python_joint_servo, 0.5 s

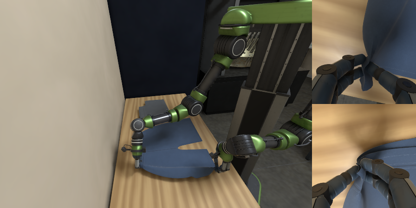R joints 32 27 64 39 -75 105, 618 -473 57, 5 -2 -100, -80 -60 -3, 0, tips 0 -13 145, 12 3 147, -12 3 147. L joints -35 8 97 39 -99 92, 415 -94 86, 12 -4 -99, -64 -77 -4, 0, tips 0 9 145, 12 -6 147, -12 -5 147. Torso joints 683. Base. Camera 959 -62 761, -68 -52 -51, -59 81 -4
right.servo_j([0.553, 0.479, 1.115, 0.680, -1.306, 1.837])
right.gripper.move(0.000)
right.move_thumb(0.000, -0.013, 0.145)
right.move_index(0.012, 0.003, 0.147)
right.move_middle(-0.012, 0.003, 0.147)
left.servo_j([-0.618, 0.142, 1.692, 0.673, -1.731, 1.598])
left.gripper.move(0.000)
left.move_thumb(0.000, 0.009, 0.145)
left.move_index(0.012, -0.006, 0.147)
left.move_middle(-0.012, -0.005, 0.147)
torso.move(0.683)
base.move(0.000, 0.000, 0.000)

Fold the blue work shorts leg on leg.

right.servo_j([0.649, 0.405, 1.321, 0.770, -1.416, 1.815])
right.move_thumb(0.000, 0.008, 0.134)
right.move_index(0.012, -0.015, 0.137)
right.move_middle(-0.012, -0.016, 0.137)
left.servo_j([-0.813, 0.106, 1.953, 0.558, -1.726, 1.813])
left.move_thumb(0.000, -0.012, 0.133)
left.move_index(0.012, 0.013, 0.137)
left.move_middle(-0.012, 0.012, 0.138)
